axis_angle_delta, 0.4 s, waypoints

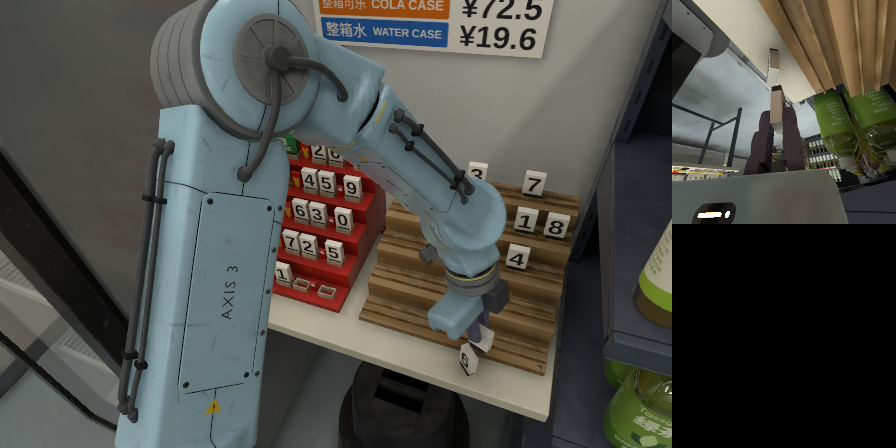R 466 -165 114, -9 -25 -96, 93 -36 0, 11. Base. Camera 78 -176 678, 63 36 -69, 41 -91 -11

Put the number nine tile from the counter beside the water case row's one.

position: -0.3 5.0 0.9; rotation: 0.00 0.01 1.00 30.6; gripper: 0.7
